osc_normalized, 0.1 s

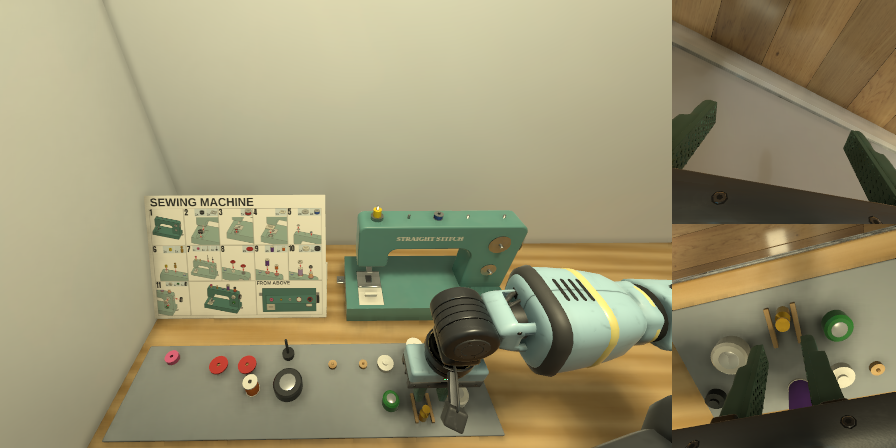R 332 -239 856, 1 0 -100, 25 97 0, 30. L 46 355 372, 3 12 -99, -100 1 -3, 110. Base. Head -15 38. Camera 159 -23 1397, 76 -21 -61, -26 -96 0

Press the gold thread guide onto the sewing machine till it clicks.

[-0.015, 0.002, -0.011, 0.002, 0.005, -0.001, 0.46, 0.000, 0.000, 0.000, 0.000, 0.000, 0.000, -1.00, 0.000, 0.000, 0.000, 0.000, 0.000]
